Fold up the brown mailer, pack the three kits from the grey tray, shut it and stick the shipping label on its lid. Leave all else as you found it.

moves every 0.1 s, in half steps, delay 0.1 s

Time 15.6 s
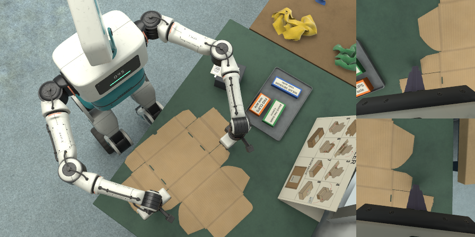C571 R479879279500600501424501435000e409811305 L559879347500600500424500435000e544807421

hold
hold
hold
R501512498 L498512499
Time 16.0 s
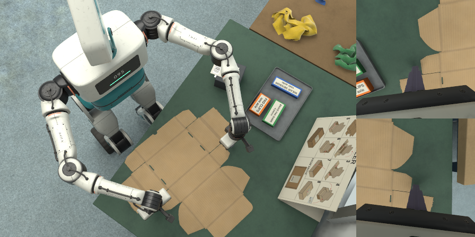C571 R479879279500600500424500435000e408811305 L559879347500600500424500435000e544807421

R502522495500498500500 L497522501
R502528496 L497528501
R503526499 L498526499500498500500
R508518506 L492518494
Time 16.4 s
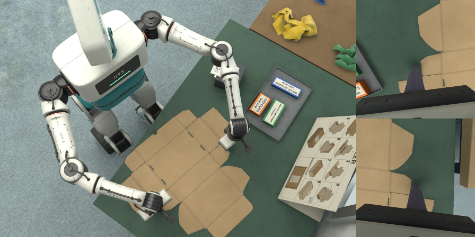C571 R479883279500600500424500434000e409813305 L558884347500600500424500435000e544809421

R513508510 L487508490
R509502508 L491502492
R505500504
R501490503 L498490499
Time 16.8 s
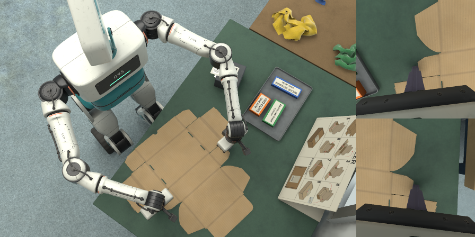C571 R481885280500600500424500435000e411814306 L556885346500600500425500434000e544810419

R503476503 L496476498
R505468504e504478500 L493468495
R508468506 L492468492
R511470509 L490468489
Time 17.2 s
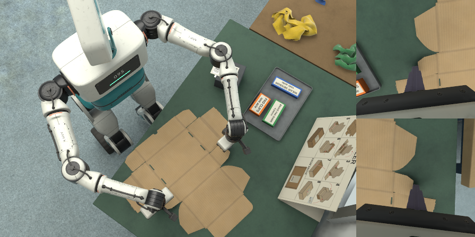C571 R481880281500600500424500434000e411811306 L556880345501600500425501434000e544808419

R512470512 L488470488
R514474513 L485474489
R511482509 L489482491
R498496499 L502498501
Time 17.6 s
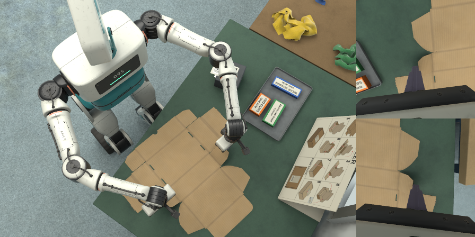C571 R484874282500600500424500435000e412808306 L554874344501600500425501434000e543806418

R484512486 L516512514
R477518479 L523518521
R480522480 L522522519
R490538489 L511538509
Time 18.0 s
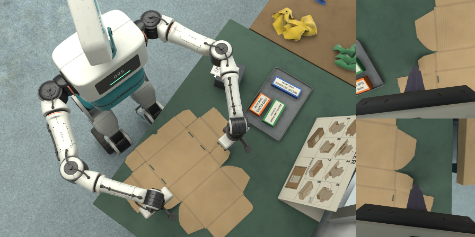C571 R480876280500600500424500434000e410809306 L557877346500600500425500434000e544806420

R498554499 L502552501e499520502
R506540507 L493540495e498514495
R511512509 L489512491e495504491
R511484509 L487486490e495492491
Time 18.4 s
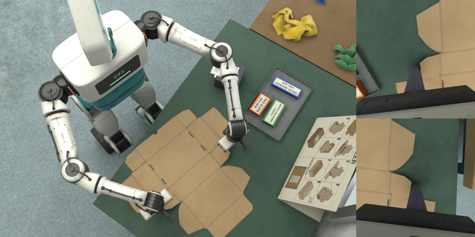C571 R481885280500600500424500435000e410814305 L557885346500600500425500434000e544810420

R509470508 L491470492e496482494
R512464512 L488464488
R517464516 L482462486499500502500
R525462522508498492500 L475462478492500508500
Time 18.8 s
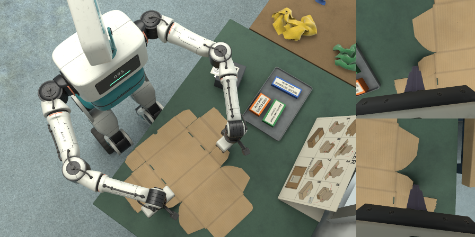C571 R483879282500600500424500435000e411811306 L554879344500600500425500434000e543807418

R534464528513498486500e500486500 L469464471487500514500e500496504
R538472532514500482500 L464472467486500518500e500500500
R541478536516500483500 L461480465486500518500e499500502
R541488536516500483500 L457488464484500517500
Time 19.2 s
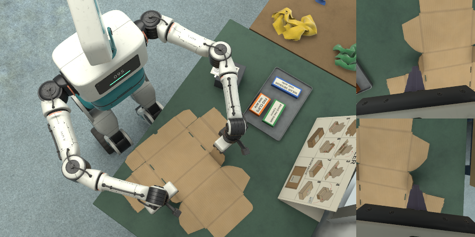C571 R490871288510599509425514435000e412809306 L547871338490599491425487435000e543806418

R541500536514500482500 L459498464484500517500
R539510535514500482500 L462510466486500518500
R536520533516500483500 L464520467486500518500
R535530530513500486500 L465530470488500512500
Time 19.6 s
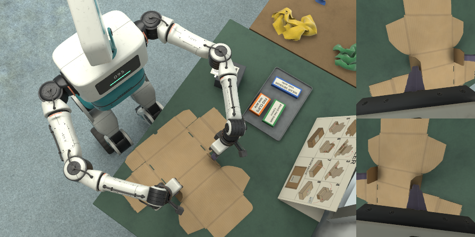C571 R500873297524595522429533438000e413814307 L537872329476595479429468438000e543811418

R532538527508500492500 L468538473492500509500
R523542521503500497500 L475542478
R516540514501500498500e508514506 L484538486
R508528508 L492528492
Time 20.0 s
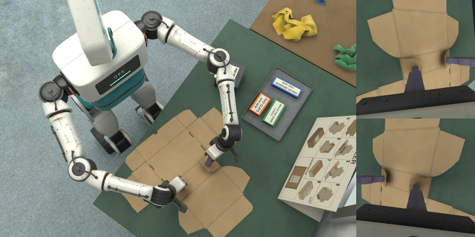C571 R505880301528593525430537439000e415818308 L532880325471593476430462439000e542815416

R503520503 L497520497
R502512501 L498512499
L498510499
hold
hold
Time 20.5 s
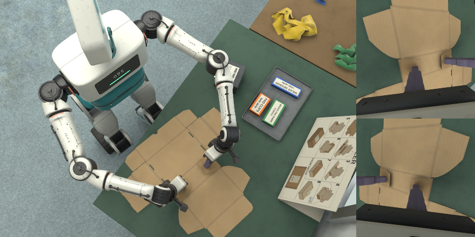C571 R506882302528593525430538439000e415819308 L532882324472593475430462439000e541817415

R483472514496500505500 L488472519504500495500
R460438531492500509500 L474436543508500491500
R435430539487500514500 L469430570513500486500
R417452544485500520500e451454478 L468454588517500481500e521446546
